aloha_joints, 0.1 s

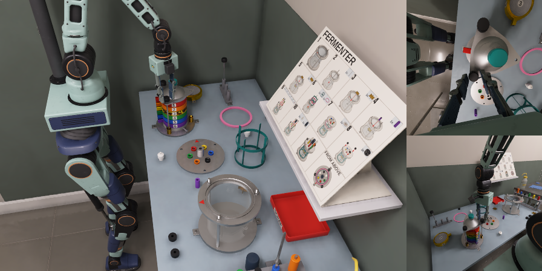R joints 4 6 4 140 0 34 66, 328 3 209, 0 0 -100, 91 42 0, 35. Torso joints 431. Base. Camera 235 -1204 1065, 15 73 -67, 98 -20 0
[0.064, 0.111, 0.073, 2.435, -0.008, 0.596, 1.155, 0.26, 0.431, 0.000, 0.000, 0.000]

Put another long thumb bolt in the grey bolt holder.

[0.009, 0.109, 0.017, 2.437, 0.003, 0.593, 1.660, 0.26, 0.431, 0.000, 0.000, 0.000]
